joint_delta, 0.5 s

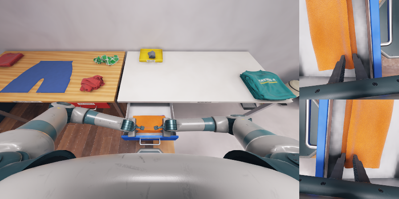R joints 36 34 -96 113 21 -72 2, 370 -105 723, 20 10 -97, 98 -2 20, 24. L joints 47 33 -110 114 22 -67 13, 369 110 723, 20 -10 -97, -98 -3 -20, 24. Torso joints 860. Base. Head 0 57. Camera 124 0 1572, 54 0 -84, 0 -100 0

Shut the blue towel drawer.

R513499504494565503478500 L515498501493567517472500 B500500500 E500500
